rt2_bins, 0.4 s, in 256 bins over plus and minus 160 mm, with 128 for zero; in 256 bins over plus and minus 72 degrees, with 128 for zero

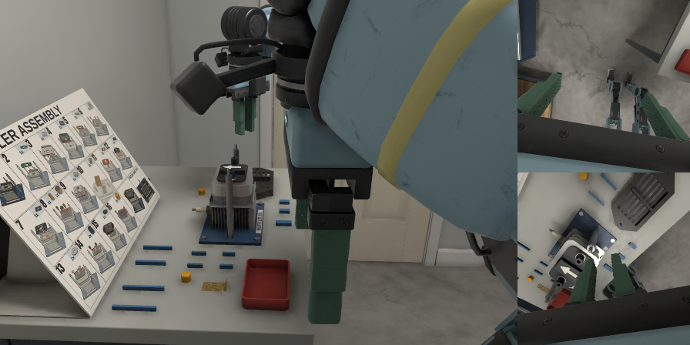R 489 -330 192, 1 0 -100, -62 -78 -1, 22. L 411 287 282, 0 0 -100, 0 -100 0, 110. Base. Camera 452 575 471, 1 -92 -39, -100 -1 0

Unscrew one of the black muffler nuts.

0 142 196 124 128 128 99 204 128 128 128 128 128 128 0 128 128 128
